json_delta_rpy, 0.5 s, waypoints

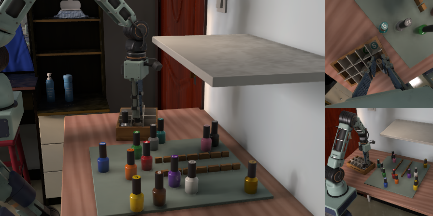R 490 59 103, 0 0 -100, -44 -90 0, 20. Base. Camera 290 -1277 536, 20 93 -30, 98 -21 0

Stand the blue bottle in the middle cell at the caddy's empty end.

{"arm": {"position": {"x": -0.1, "y": 0.0, "z": 5.8}, "rotation": {"roll": 0.0, "pitch": 0.0, "yaw": 0.5}, "grip": 0.25}}
